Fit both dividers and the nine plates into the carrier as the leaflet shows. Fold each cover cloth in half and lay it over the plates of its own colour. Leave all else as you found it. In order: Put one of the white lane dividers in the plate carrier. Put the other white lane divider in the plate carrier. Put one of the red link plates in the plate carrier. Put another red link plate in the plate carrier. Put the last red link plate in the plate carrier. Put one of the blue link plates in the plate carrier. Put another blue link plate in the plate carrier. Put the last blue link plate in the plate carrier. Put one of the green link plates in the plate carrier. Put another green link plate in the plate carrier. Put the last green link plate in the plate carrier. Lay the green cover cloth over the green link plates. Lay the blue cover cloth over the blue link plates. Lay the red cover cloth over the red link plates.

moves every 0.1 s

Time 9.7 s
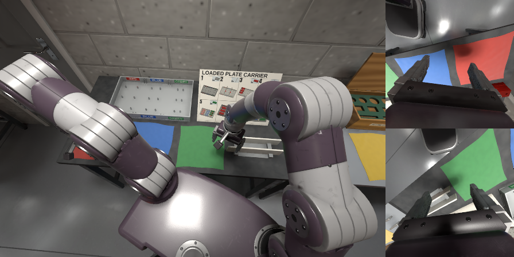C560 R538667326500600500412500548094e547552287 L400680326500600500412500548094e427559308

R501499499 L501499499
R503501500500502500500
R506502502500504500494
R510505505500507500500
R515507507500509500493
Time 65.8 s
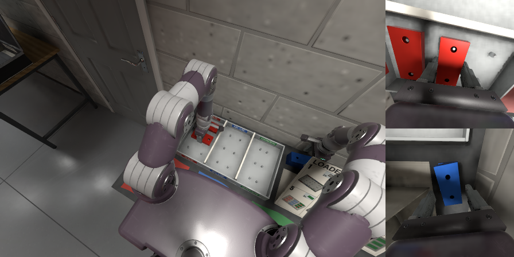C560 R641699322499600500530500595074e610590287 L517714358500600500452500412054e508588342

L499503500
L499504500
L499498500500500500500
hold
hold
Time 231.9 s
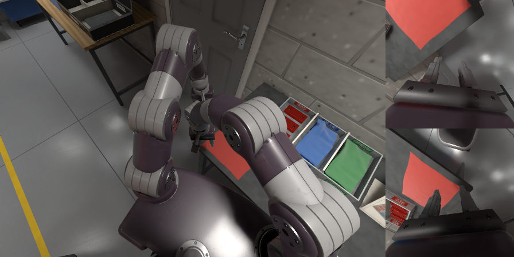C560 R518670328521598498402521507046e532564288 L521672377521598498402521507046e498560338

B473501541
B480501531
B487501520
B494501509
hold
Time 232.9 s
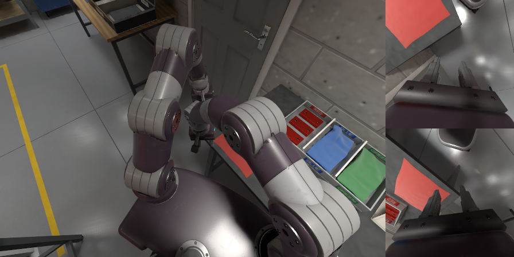C560 R517670328520598499402520507046e529564286 L521672377520598498402520507046e495560336

hold
hold
R507500497500502501500 L498500496500501502500
R513501494501504502500 L494501493501503503500
R521502491501505503500 L491502490501504505500
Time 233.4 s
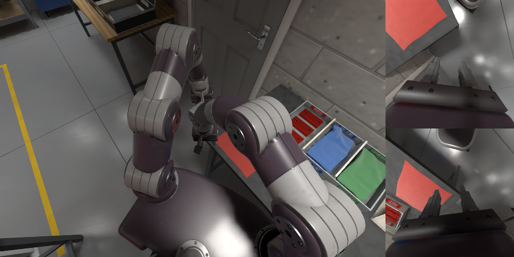C560 R521671326518598498402519511046e531563286 L519672375517598498402518510046e495559336

R528502488501507503500 L488503488501505507500
R536503486501510504500 L486505485502507509500
R542504484502512505500 L486507481502509509500
R544505483502512506500 L492508477501511508500
R545505483502512506500 L499509474501512507500
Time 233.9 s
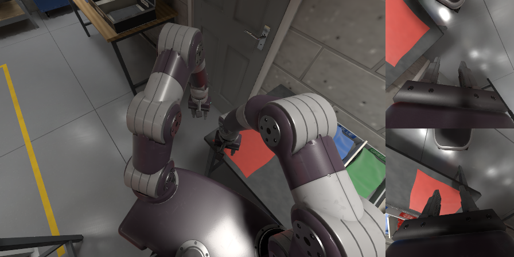C560 R541673319508600498405509529046e544558284 L513676366503600500403503525046e497558333

R545505484501512505500 L508510473501513505500
R545505486501513505500 L515510473501513502500
R545506493501513504500 L518509473500513501500
R543507503501512503500 L519509473499513500500
R539510514501511501500 L520509474500513500500
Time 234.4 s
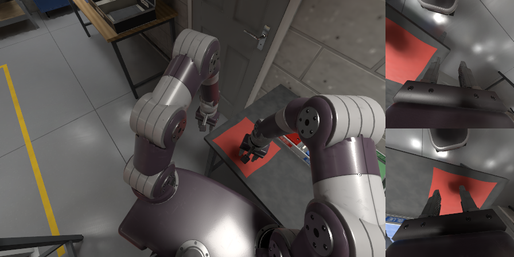C560 R564677317499600500414500550046e561557284 L521682353500600500412500548046e505559329

R535511523501510500500 L519509474500513500500
R533510527500509499500 L519509474500512500500
R532510528500509499500 L520509474499512499500
R532511529501509499500 L521510475499512499500
R532511529501509499500 L522510477500511500500
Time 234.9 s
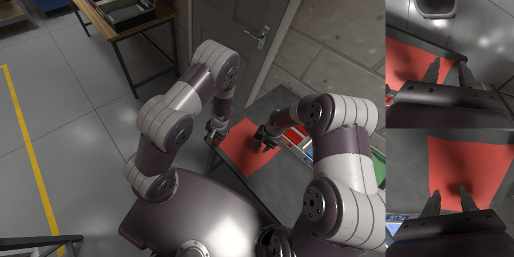C560 R581683331499600500423500564046e572567292 L531687340499600500425499566046e515562324

R532510529501509499500 L523510480500510500500
R531510529500509499500 L524511483500508499500
R528512530500509499500 L525511486499507499500
R523513530501509499500 L525512488499506499500
R514515530501508499500 L525511490500505499500
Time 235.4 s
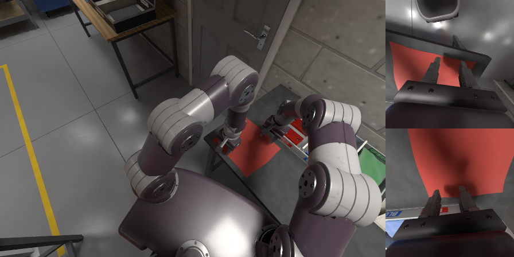C560 R595690346500600499435500576046e580581300 L544694332500600500435500576046e525568318

R504516529501506499500 L525511490500505499500
R496515524501505499500 L522509491500505499500
R492512519501503500500 L518508493500504500500
R492509514501502500500 L513506494
R494506510 L510504496500501499500
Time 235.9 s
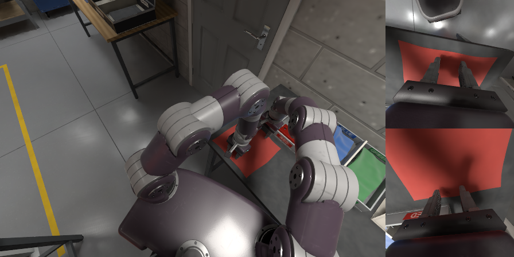C560 R594697357500600499441500580046e580594305 L554698328499600500440499580046e532574315

R496503505 L505501498500501499500
hold
hold
hold
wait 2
R499499500
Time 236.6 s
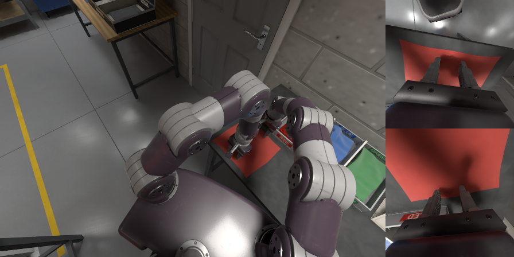C560 R593697358500600500440500580046e579595306 L555699328500600500441500581046e533575314

R498498500 L498500500
hold
hold
R500499499500501500500
hold
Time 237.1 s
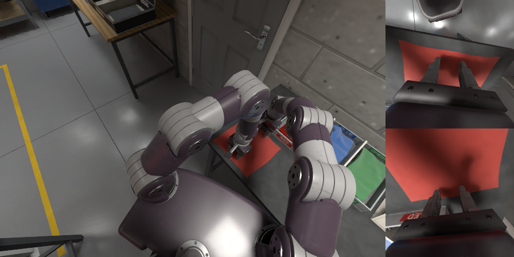C560 R593697358500600500441500581046e579595306 L554699328500600500441500581046e533575315

hold
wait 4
R498503500 L499502499
R497507500 L499506500
R497509500 L498508500
R498508500 L498508500
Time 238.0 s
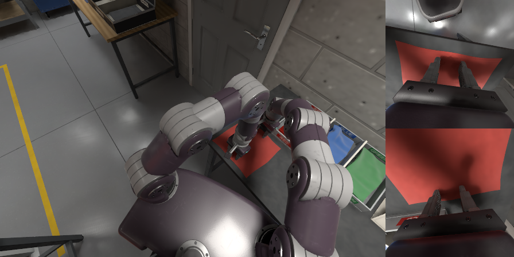C560 R592700358500600500441500581046e579598307 L554701328500600500441500581046e533577315

L498505500
hold
L499499499
R499499499
hold
R499501500 L500500499
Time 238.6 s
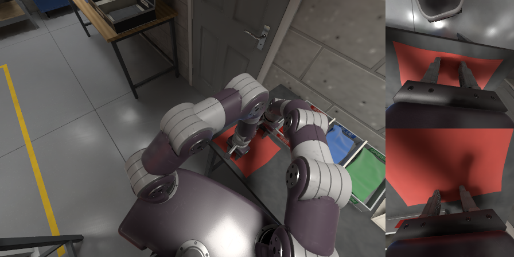C560 R592701358500600500441500581046e579599307 L554702328500600500441500581046e534578316

R500502500 L500501499
R500502499 L499501499
R500502499
R499502499 L499500499
R499502499
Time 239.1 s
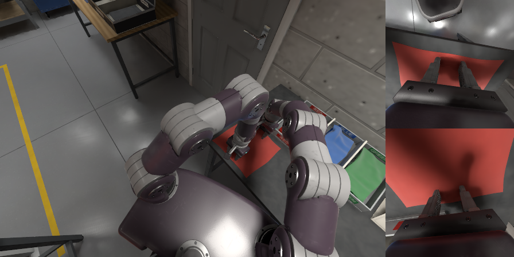C560 R592703359500600500441500581046e579600307 L554703328500600500441500581046e534579316

R499503499500499500500 L500501500
R499503499500499500494 L500501500500500500496
R499502499
R499502499500500500500 L500500500
hold
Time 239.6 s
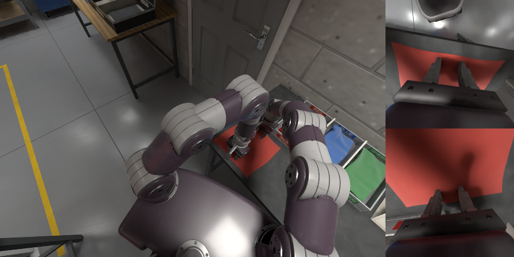C560 R592703359500600500441500580041e579600307 L554704328500600500441500581042e534579316

R499502499500500500496 L499501500500500500494
hold
R499502499500500500495 L499501500500500500496
hold
R499503498500500500495 L499501500500500500495
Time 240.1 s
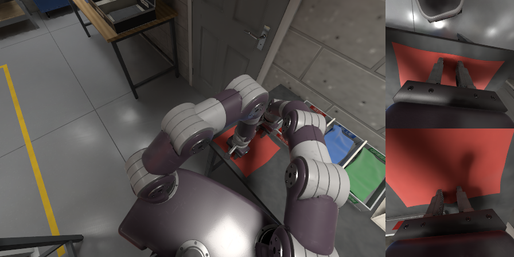C560 R592703359500600500441500581029e579601308 L554704328500600500441500581028e534580317

hold
R499502498500500500495 L500501499500500500496
hold
R499502499500500500496 L499501499500500500495
hold
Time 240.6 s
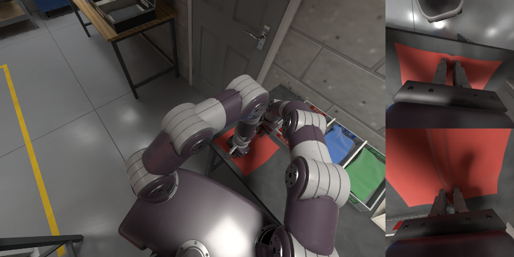C560 R592703359501600500441500581021e579600307 L554704328500600500441500581020e534580316

R499503499500500500494 L499501500500500499496
hold
R500502499500500500496 L499501499500500500495
hold
R500502499500500500494 L500502499500500500494
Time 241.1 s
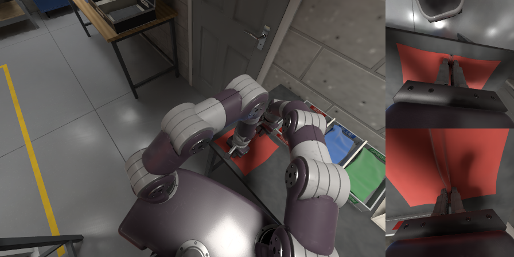C560 R592703359501600500441500580009e579600307 L554704328500600500441500581003e534579317

R499502499500500500494 L500501499500500500494
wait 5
R500503498
hold
R500502498
L499502499
hold
L499501499
R499503499
hold
hold
R500502498
hold
L500502499
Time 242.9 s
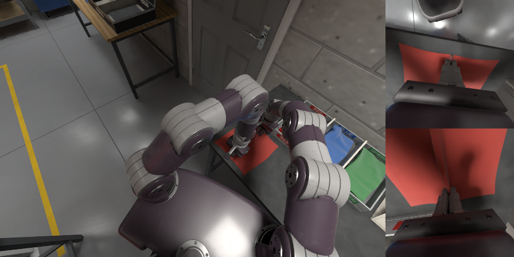C560 R592703359501600501441500580009e579600307 L554704328500600500441500581003e534579316

hold
L499501499
R499503499
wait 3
R500502498 L500502499
hold
hold
L499501499
R499503499
hold
hold
R500502498
hold
L500502499
hold
R499503499
L499501499
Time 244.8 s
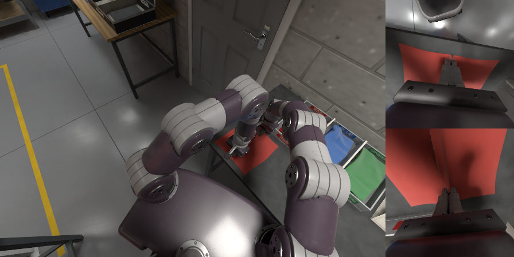C560 R592703359501600501441500581009e579600307 L554704328500600500441500581003e534580317

hold
hold
R500502498
hold
L500502499
hold
L499501499
R499503499
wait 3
R500502498 L500502499
hold
hold
L499501499
R499503499
hold
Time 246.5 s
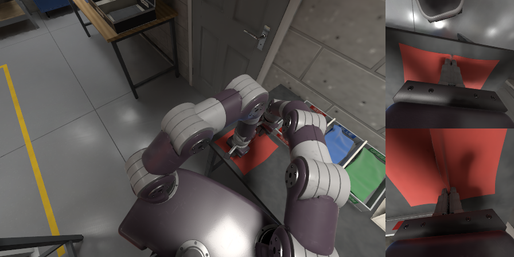C560 R592703359501600501441500581009e579600307 L554704328500600500441500581003e534579317

hold
R500500498 L499498499
R500496498 L499495499
R499491499 L500490499
R499486499 L499486499
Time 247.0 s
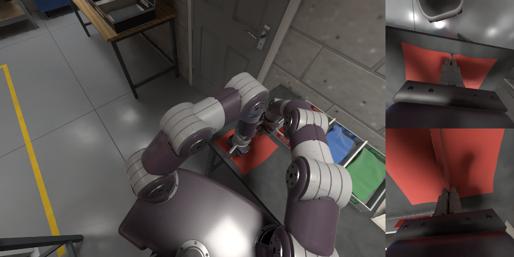C560 R592700358500600500441500580008e578598307 L554701328500600500441500581003e533578315

R499484498 L499484499
R500484499499500501500 L499485499
R500485499 L499485499501500500500
R500485500 L499486499
R499487499 L500488499
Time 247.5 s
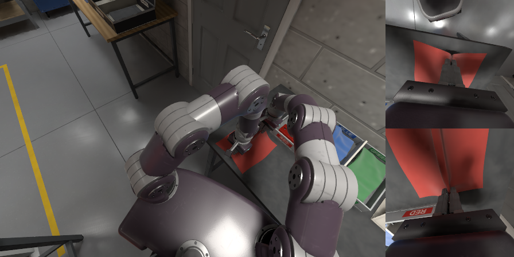C560 R592693358500600500441500580008e578593306 L554693328500600501441500581003e531571314

R499490499 L499491499
hold
L499498500
hold
hold
hold
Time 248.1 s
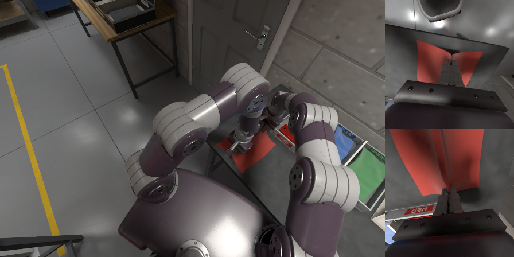C560 R592691358499600499441500580008e578591305 L554692328500600500441500581003e530569313

R499496499 L500496499
R499492499501500500500 L500493499
R499488500 L499489499501500501500
R499486500502500501500 L498486499
R499482499 L499483499502500501500
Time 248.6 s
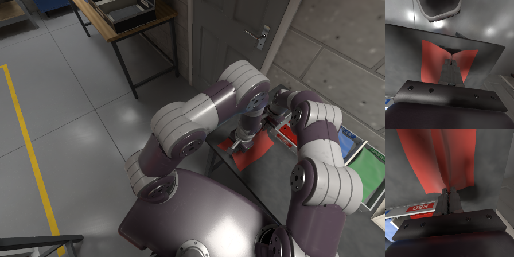C560 R592687358499600501441498580008e578587304 L554688328499600501441499581003e529566312

R500479499502500501500 L499480499502500502500
R499477500503500502500 L499478499502500502500
R499477500503500502500 L499478499502500502500
R499477500503500502500 L499478499503500503500
R499477500503500502500 L499478500503500503500
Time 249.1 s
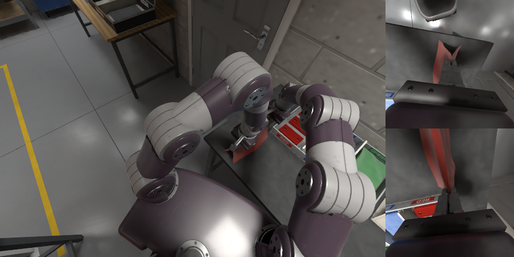C560 R592676359496600506441493580008e579578301 L554677328496600506441493580003e525558307

R499477500503500503500 L499478500503500503500
R498478500503500503500 L498478500504500503500
R498478500504500503500 L498478500505499504500
R498477501505499503500 L498478500505499504500
R499477501505499504500 L499478500504500504500
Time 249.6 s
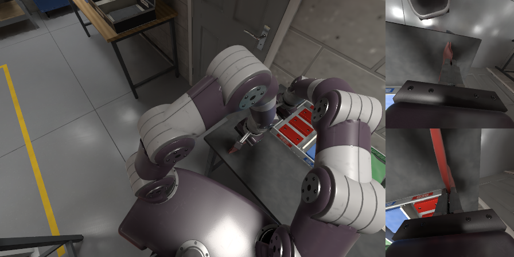C560 R591664359491599513441484579008e579569296 L554665329491599513441484579003e521551302

R499478501504500504500 L498479500504500504500
R499480501504500503500 L499481501504499503500
R498483501504500502500 L498484500504499503500
R498487500503500502500 L498488500
R499491500 L499491499502500502500
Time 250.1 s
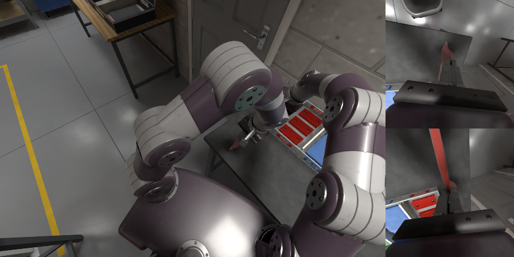C560 R591655360486597520442475578008e579564292 L553656329486597519442476577003e519547299

R499495500 L499495499
hold
hold
hold
hold
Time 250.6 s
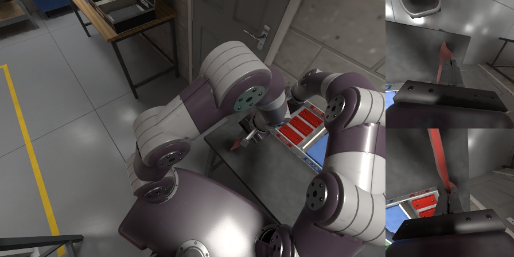C560 R591654360485597520442475578008e579563292 L553655329484597521442474577003e519547298

hold
hold
hold
hold
hold
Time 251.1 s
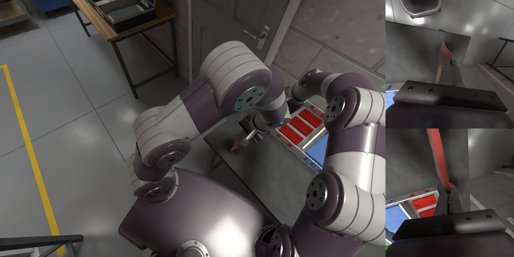C560 R591654360485597520442475578008e579563292 L553655329484597521442474577003e519547298

hold
hold
hold
hold
hold
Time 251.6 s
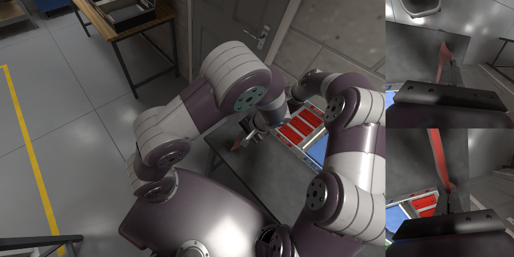C560 R591654360485597520442475578008e579563292 L553655329484597521442474577003e519547298

hold
hold
hold
hold
B501499500
B507496500
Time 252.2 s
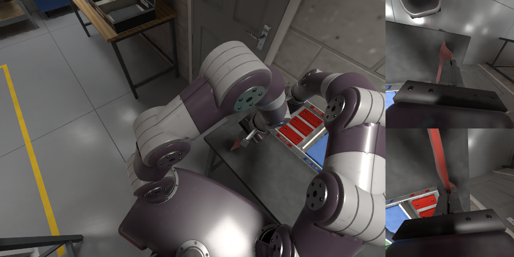C560 R591654360485597520442475577008e580563292 L553655329484597521442474577003e519547298

R500499499 L499500499 B517490500
B528483500
R504501502500500501500 B537477500
B545473500
B552470500
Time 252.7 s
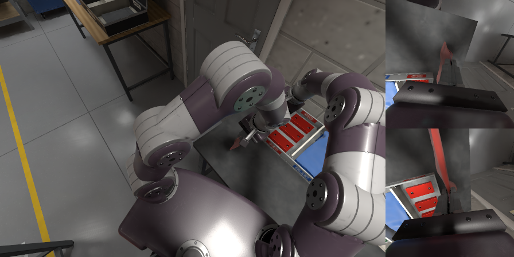C560 R591654360485597521442474577008e577563291 L553655329485597521442474577003e516547297

B556467500
B557465501
B556466501
B554468500
B549471500
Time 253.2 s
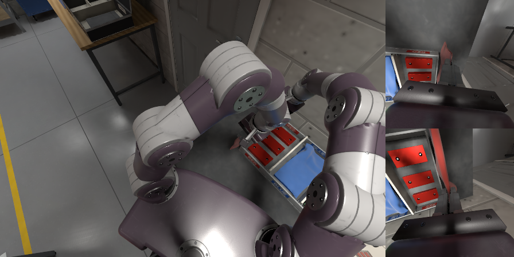C560 R590654360484597521442474577008e576563290 L553655329484597520442474577003e515547296

B541475500
B533480500
R497498498 B523486500
R497498498 B512493500
hold
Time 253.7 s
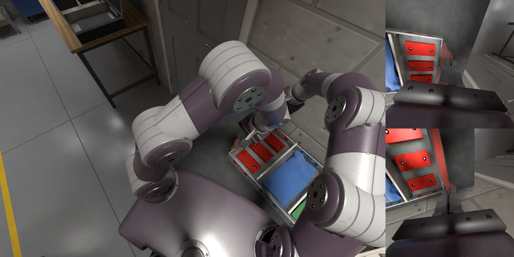C560 R590654359484597520442474577008e578563290 L552655328484597520442474577003e517547297

hold
hold
hold
hold
hold
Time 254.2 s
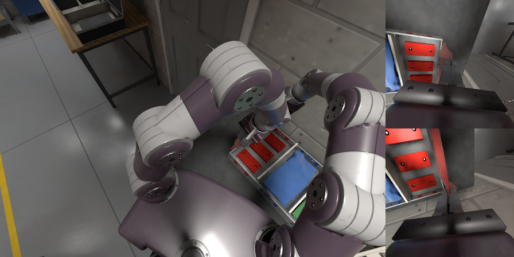C560 R591654360485597520442474577008e580563292 L553655329484597520442474577003e519547298

hold
hold
hold
hold
hold
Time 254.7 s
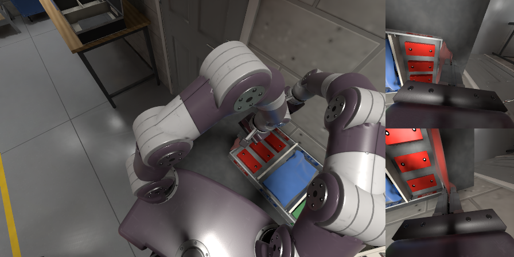C560 R591654360485597521442474577008e580563292 L553655329484597521442474577003e519547298

hold
R499500501 L499500501
R499502504 L499502504
R500504507 L500504507
R500506509 L500505509
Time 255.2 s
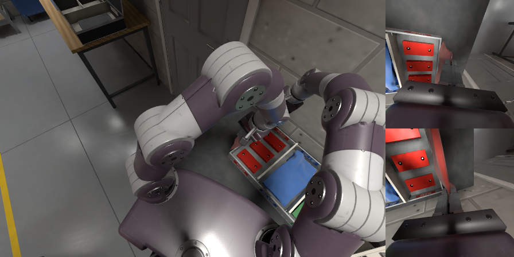C560 R591655362485597520442474578008e580565293 L553657331484597520442474577003e520548300

R500507511 L500507511
R500509512 L500509512
R500511510 L500511511
R500514507 L499514508
R501515502501500500500 L500515502
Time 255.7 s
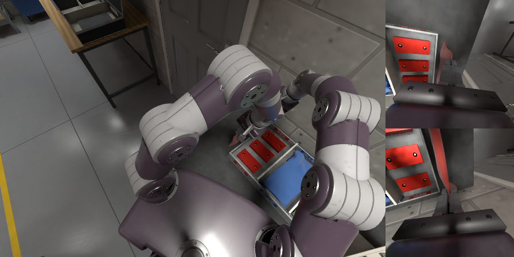C560 R591662368484597520442475577008e581572298 L554663337484597520442474577003e522552304

R502515498 L502515497501500500500
R505512492501500500500 L505512492
R507508488 L507508489501500500500
R509503486502500501500 L509504487502500500500
R510502485 L510502485
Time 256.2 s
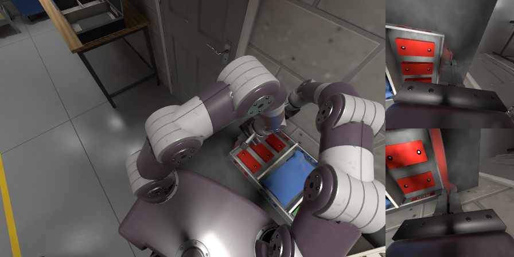C560 R595667363483596522442472577008e583573297 L557668332484596523442472577003e527557302

R510502485501500501500 L510502485501500501500
R510503486501500501500 L509503486501500501500
R509504487502500501500 L509505487501500501500
R508506486502500501500 L509506487502500501500
R508507487 L508507487502500501500
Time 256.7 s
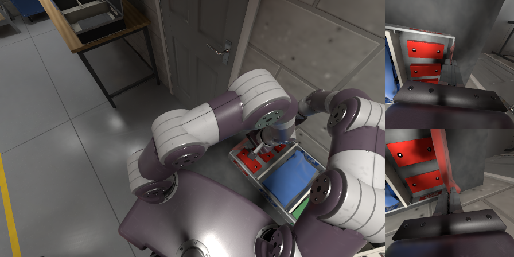C560 R600670356481595525443469576008e587572293 L562671325481595525443469576003e532560298

R508508487501500501500 L508508488502500501500
R508508488502500501500 L508509489502500502500
R508509489502500501500 L508509488
R507510489502500502500 L507510488502500501500
R506510489 L507510489
